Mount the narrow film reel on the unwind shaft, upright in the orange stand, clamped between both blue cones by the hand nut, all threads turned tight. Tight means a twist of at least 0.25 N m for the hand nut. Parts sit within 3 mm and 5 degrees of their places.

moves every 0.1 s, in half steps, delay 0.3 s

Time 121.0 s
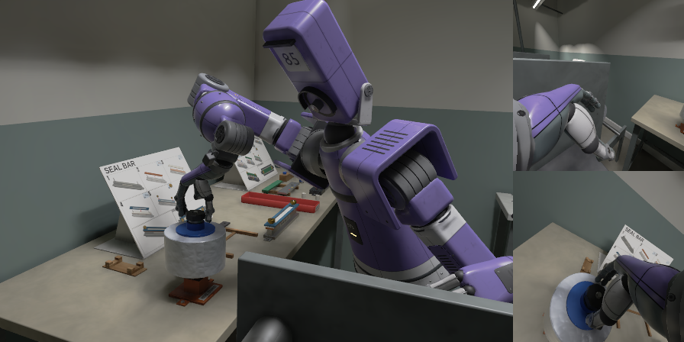C513 R464580487500600500419500558068t513505624i524588626m507589625r490542560e466511540 L564579385443572541575524562080t515501624i524405626m506405625r490460566e623603429

hold
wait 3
R500498500
hold
R500494500
R500486500
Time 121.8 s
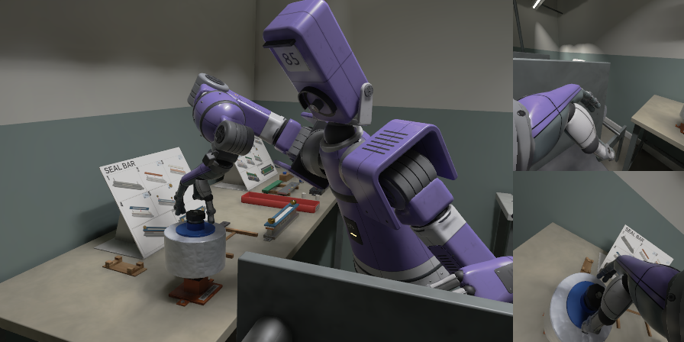C513 R464580487500600500419500558085t515497624i524597626m506597626r490540566e466511540 L564579385443572541575524562080t515501624i524405626m506405625r490460566e623603429

R500468500498500499500
R498454499494496500500
R494448498483492501500
R491450495473488501500
R488450492463482500500e519504582
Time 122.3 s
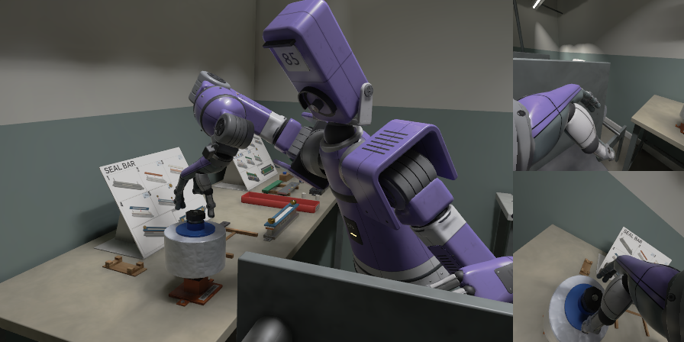C513 R464575487500600499419501558085t515497624i524597626m506597626r490540566e467509542 L564579385443572541575524562080t515501624i524405626m506405625r490460566e623603429

R486452492456480500500e515524594
R486454492454480502500e509548594
R484456491454480502500e510558584
R482456491454478502500e513564579
R485462494460482501500e516554563
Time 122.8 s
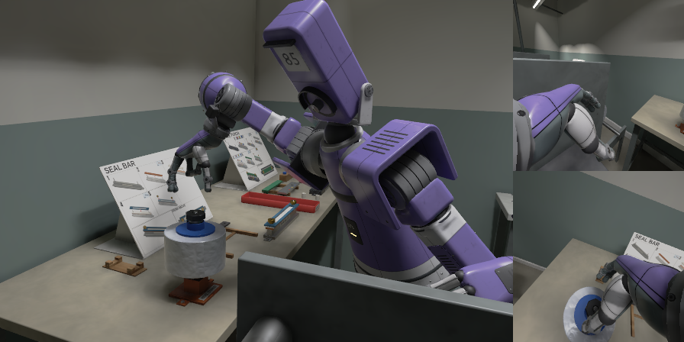C513 R461561484501595468411516543085t515497624i524597626m506597626r490540566e471510560 L564578385443572541575524562080t515501624i524405626m506405625r490460566e623603429

R489472495471488500500
R493482496481492501500
R497494497492496500500
R500498500
hold
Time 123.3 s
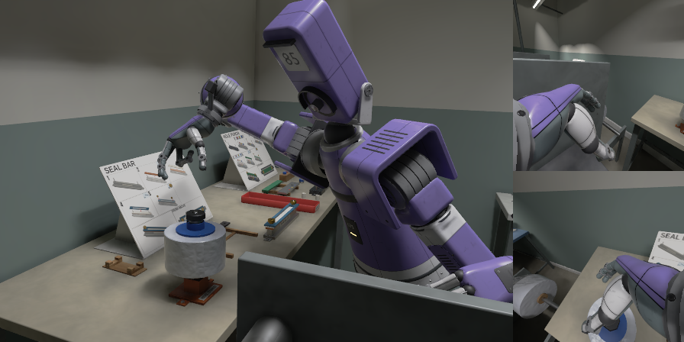C513 R458551481507579440406525522085t515497624i524597626m506597626r490540566e474524578 L564579385443572541575524562080t515501624i524405626m506405625r490460566e623603429

hold
hold
hold
hold
hold
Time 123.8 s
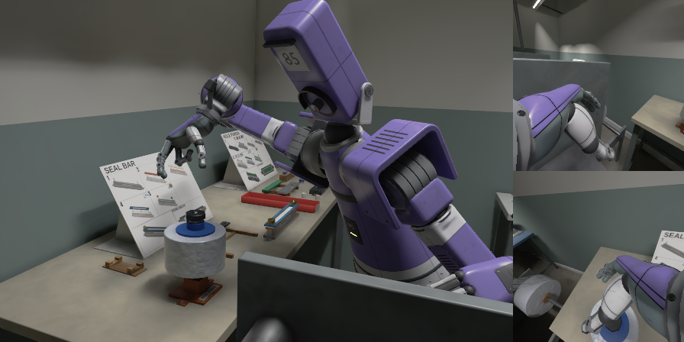C513 R458550481508577437406526520085t515497624i524597626m506597626r490540566e475525579 L564579385443572541575524562080t515501624i524405626m506405625r490460566e623603429

hold
hold
hold
hold
